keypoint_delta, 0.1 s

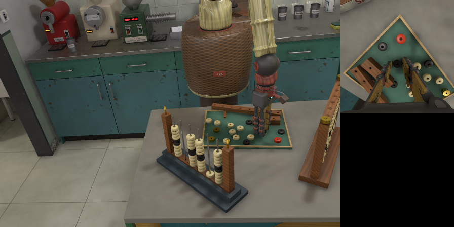R 282 749 980, 0 100 1, -75 0 -66, 35. Base. Camera 781, -7 54 84, 99 12 0

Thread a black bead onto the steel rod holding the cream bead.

R500500499489500492511500512 B500500500
